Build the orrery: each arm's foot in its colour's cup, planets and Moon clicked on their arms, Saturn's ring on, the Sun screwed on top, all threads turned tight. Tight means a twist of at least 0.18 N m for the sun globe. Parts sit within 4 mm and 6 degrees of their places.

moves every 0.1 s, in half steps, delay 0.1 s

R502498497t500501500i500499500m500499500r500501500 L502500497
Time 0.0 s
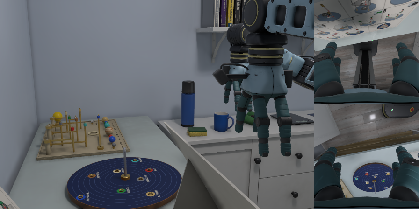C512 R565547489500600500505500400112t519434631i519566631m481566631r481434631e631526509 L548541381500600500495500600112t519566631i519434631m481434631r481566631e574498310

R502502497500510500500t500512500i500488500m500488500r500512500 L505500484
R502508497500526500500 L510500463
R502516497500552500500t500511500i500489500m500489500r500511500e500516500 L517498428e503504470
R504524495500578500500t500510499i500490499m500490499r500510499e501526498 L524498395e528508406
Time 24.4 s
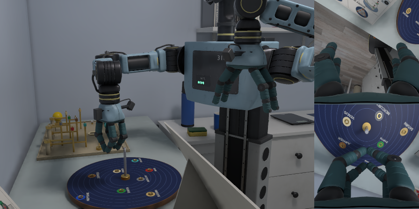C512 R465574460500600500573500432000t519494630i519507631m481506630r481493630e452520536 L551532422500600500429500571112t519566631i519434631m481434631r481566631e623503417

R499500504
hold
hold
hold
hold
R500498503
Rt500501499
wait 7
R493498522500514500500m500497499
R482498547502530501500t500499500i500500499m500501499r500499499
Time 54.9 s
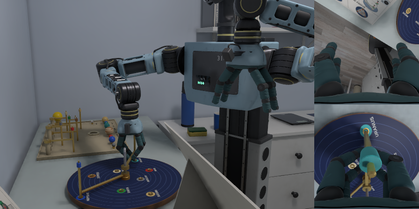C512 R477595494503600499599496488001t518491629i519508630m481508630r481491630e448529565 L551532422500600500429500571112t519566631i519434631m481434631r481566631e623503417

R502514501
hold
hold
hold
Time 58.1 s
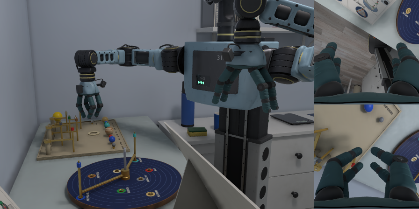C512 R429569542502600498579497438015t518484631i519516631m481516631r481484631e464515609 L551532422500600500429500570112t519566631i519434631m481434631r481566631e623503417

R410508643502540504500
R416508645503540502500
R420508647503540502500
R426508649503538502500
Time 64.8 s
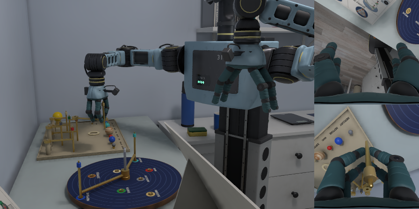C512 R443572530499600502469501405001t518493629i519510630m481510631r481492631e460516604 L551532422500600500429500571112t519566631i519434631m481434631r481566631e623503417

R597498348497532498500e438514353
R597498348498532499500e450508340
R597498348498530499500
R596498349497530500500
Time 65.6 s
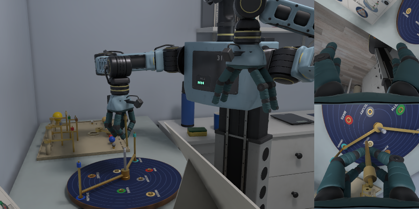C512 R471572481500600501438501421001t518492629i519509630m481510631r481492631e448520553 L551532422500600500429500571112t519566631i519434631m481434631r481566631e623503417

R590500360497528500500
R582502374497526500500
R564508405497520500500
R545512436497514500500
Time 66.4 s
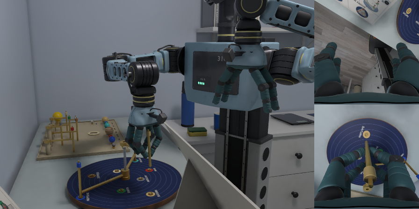C512 R490574449500600501423501437001t518492629i519509630m481510631r481492631e462521520 L551532422500600500429500571112t519566631i519434631m481434631r481566631e622503417

hold
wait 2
R499498504
R498498506i500459465m500459465
hold
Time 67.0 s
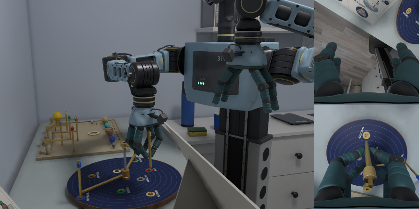C512 R490574449500600500423500437001t518492629i519509630m481510631r481492631e462521520 L551532422500600500429500570112t519566631i519434631m481434631r481566631e623503417

hold
hold
R500502503499500502500
R502504504499500504500
R501506506
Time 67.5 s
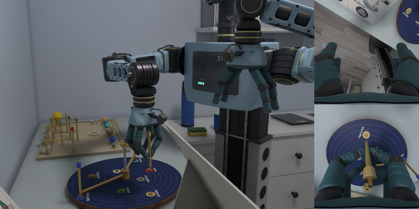C512 R490574449500600500423500437001t518492629i519509630m481509630r481492631e462521520 L551532422500600500429500571112t519566631i519434631m481434631r481566631e623503417

R501506506499500504500
R501506506499500504500
R501506506499500504500
R502504504
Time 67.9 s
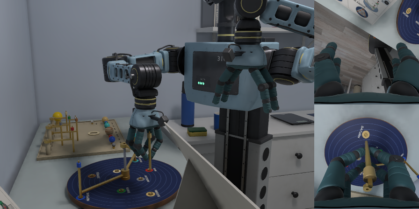C512 R490575449497600500423498437001t518492629i519509630m481509630r481492631e462521520 L551532422500600500429500570112t519566631i519434631m481434631r481566631e623503417

R500504503t500524486
R500504503
R500506503
R500506503
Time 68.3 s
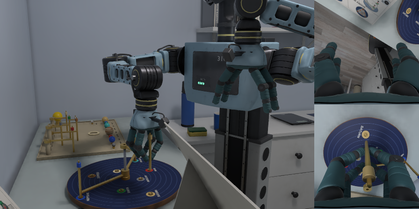C512 R490576449496600500423497437001t518492630i519509630m481509630r481492631e462522520 L551532422500600500429500571112t519566631i519434631m481434631r481566631e622503417

R500506503
hold
hold
hold
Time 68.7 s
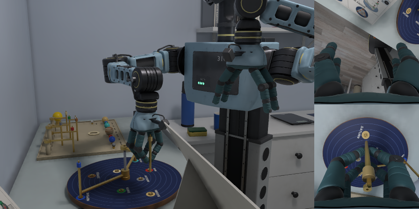C512 R490578449496600500423497437001t518492630i519509630m481509630r481492631e462522520 L551532422500600500429500570112t519566631i519434631m481434631r481566631e622503417

hold
R499518504
R500538503
R500554503
R500558503500502500500e506522499
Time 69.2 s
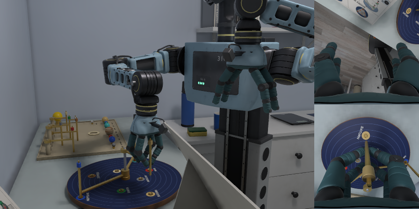C512 R491581449496600500423497437001t518492630i519509630m481509630r481492631e462523520 L551532422500600500429500571112t519566631i519434631m481434631r481566631e622503417

R499560504e506522499
R499556504
R500546503
R500532503
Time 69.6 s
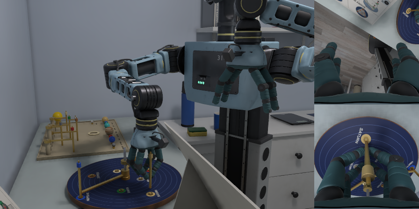C512 R490591449496600500422497437001t518492630i519509630m481509630r481492631e463527520 L551533422500600500429500571112t519566631i519434631m481434631r481566631e623503417

R500518503
R500512503
hold
hold
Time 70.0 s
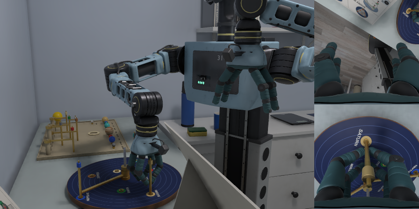C512 R490595449496600500422497437001t518492630i519509630m481509630r481492631e464529520 L551532422500600500429500571112t519566631i519434631m481434631r481566631e623503417

hold
Rt500513494i500476486m500475486r500524487
Rt500500499i500500501m500499500r500499500
Rt500498500i500502500m500502500r500498500
R499502504t500496500i500504500m500504500r500496500
hold
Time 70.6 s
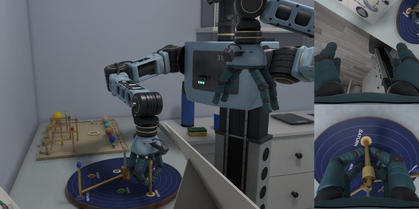C512 R490595449496600500422497437006t518489630i519511631m481512631r481490631e464530520 L551532422500600500429500570112t519566631i519434631m481434631r481566631e623503417

hold
R500498503r500497500
Rt500498501i500502500m500502500r500497500
R500486503r500497500
R500466503t500498501
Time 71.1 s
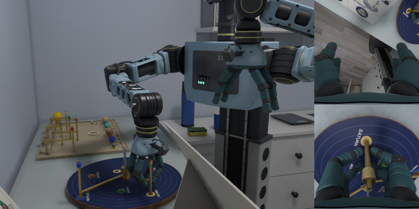C512 R490595450496600500422497437011t518487630i519514630m481514631r481486631e464530520 L551532422500600500429500571112t519566631i519434631m481434631r481566631e623503417

R500436503
R499402504
R488388516500496500500t500499500i500501501e483446510
R472392537501490498500
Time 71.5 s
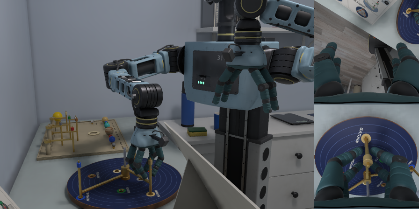C512 R490587449496600500422497437014t518485631i519515631m481515631r481485631e463526520 L551533422500600500429500571112t519566631i519434631m481434631r481566631e623503417

R449418564501482498500
R425450596501476498500
R407476618501470498500
R396494632501468498500
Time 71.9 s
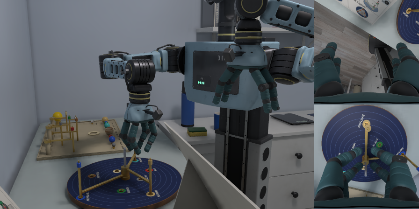C512 R484572457497600499427497431016t518484631i519516631m481515631r481484631e456519529 L551533422500600500429500571112t519566631i519434631m481434631r481566631e623503417

R392500637501466498500e454498648
R394502638503466500500e468496653
R394502638503464500500e482490654
R394504638503464500500
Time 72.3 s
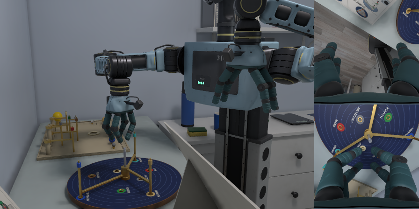C512 R467571478498600498441497419016t518484631i519516632m481515631r481484631e447519553 L551532422500600500429500570112t519566631i519434631m481434631r481566631e623503417

R394504638503464500500
R394504638503466500500
R394502638503466500500
R392502637503466500500
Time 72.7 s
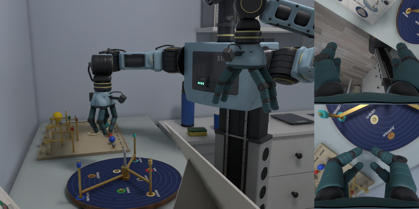C512 R450572500498600498458498409016t518484631i519516632m481515631r481484631e448518578 L551532422500600500429500570112t519566631i519434631m481434631r481566631e623503417

R392502637503464500500
R392504637503464500500
R394504638503464500500
R394502638502466501500
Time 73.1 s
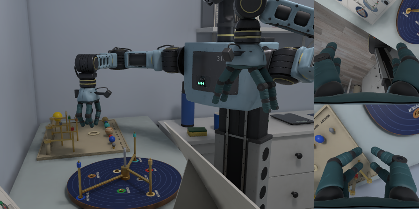C512 R433572522500600498477498403016t518484631i519516632m481515631r481484631e455518596 L551532422500600500429500570112t519566631i519434631m481434631r481566631e622503417

R394502638502466501500
R394502638502466501500
R394502638503464500500
R394502638504464501500
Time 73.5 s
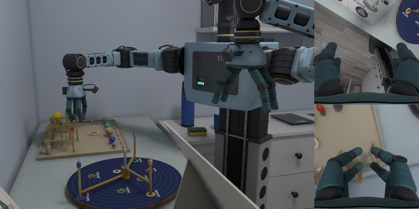C512 R416572544500600498496498400016t518484631i519516632m481515631r481484631e462517606 L551532422500600500429500570112t519566631i519434631m481434631r481566631e622503417

R398504633503466502500
R404502625503468502500
R418502609502474501500
R436500585502478501500
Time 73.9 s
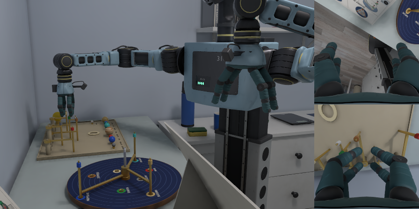C512 R399573565501600499515499401016t518484631i519516632m481515631r481484631e463516608 L551532422500600500429500570112t519566631i519434631m481434631r481566631e622503417

R458500559
R479500532503492502500
hold
hold
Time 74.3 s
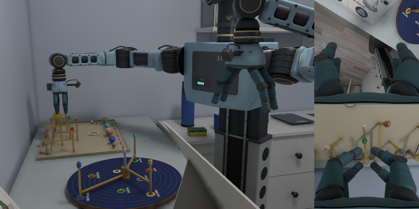C512 R391573576501600499524499403016t518484631i519516632m481515631r481484631e461517605 L550532422500600500429500570112t519566631i519434631m481434631r481566631e622503417

hold
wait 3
R503498500
R504498498
hold
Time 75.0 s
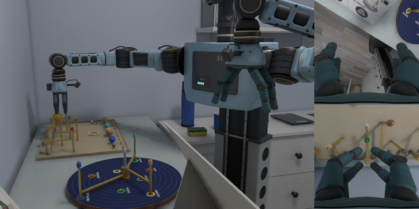C512 R390573577500600500525500403016t518484631i519516632m481515631r481484631e461517605 L551532422500600500429500571112t519566631i519434631m481434631r481566631e622503417

hold
hold
R503510500500498500500
R504524501
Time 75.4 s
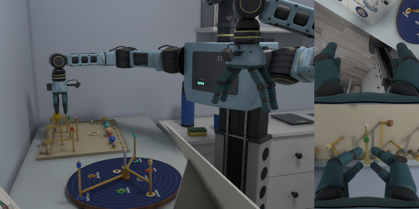C512 R390573576500600500525500403016t518484631i519516632m481515631r481484631e461517605 L551532422500600500429500571112t519566631i519434631m481434631r481566631e622503417

R504544501
R504562501500498500500
R503568500
R503566500
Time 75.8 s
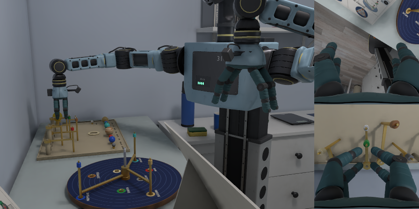C512 R391581576501600500526500403016t518484631i519516632m481515631r481484631e461518605 L551532422500600500429500571112t519566631i519434631m481434631r481566631e622503417

R503550500
R502532501
R503516502499498502500
R502506504499494502500
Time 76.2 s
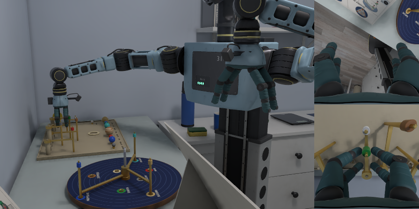C512 R390589576501600500526500404016t518484631i519516632m481515631r481484631e460519604 L550532422500600500429500571112t519566631i519434631m481434631r481566631e622503417

R501500506499488502500
R501498508500482500500
R500498510500476500500
R499498512500474500500
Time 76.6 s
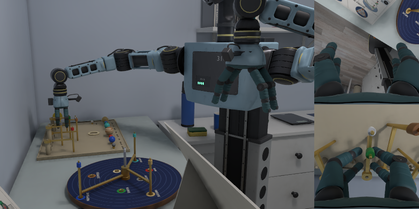C512 R390590577500600500533500406016t518484631i519516632m481515631r481484631e460519604 L551532422500600500429500570112t519566631i519434631m481434631r481566631e622503417

R497498510500474500500
R497498510500476500500
R500498507500480500500
R501498506500486500500
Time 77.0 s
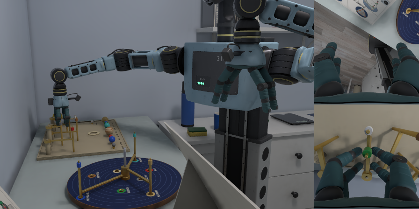C512 R390590579501600500546499411016t518484631i519516632m481515631r481484631e460519604 L551532422500600500429500570112t519566631i519434631m481434631r481566631e622503417

R500498503
R500498503500496500500
R502498501i500500499
hold
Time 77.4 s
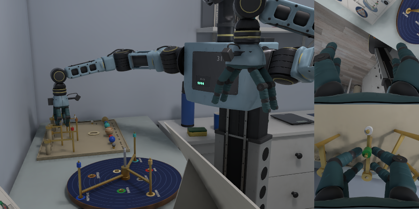C512 R389590579501600500551499414016t518484631i519516631m481515631r481484631e460519604 L551532422500600500429500571112t519566631i519434631m481434631r481566631e622503417

Ri500499499
hold
R502498501502496501500
R500498503502490501500
R498498506500484500500
R498498506500482500500
